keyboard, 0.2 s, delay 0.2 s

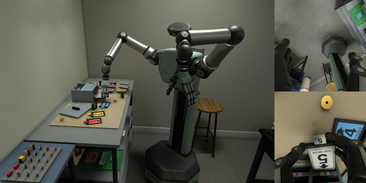R -269 654 1471, -4 100 -4, 3 -4 -100, 65, tips 0 -41 145, 23 19 144, 0 42 147, -23 40 147. L 229 388 863, 0 100 0, -66 0 75, 126, tips 0 76 145, 23 -74 147, 0 -74 147, -23 -74 147. Base. Camera 718, 1 39 92, 100 -2 0

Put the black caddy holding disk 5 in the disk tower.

R> a10 s5 e2 x15
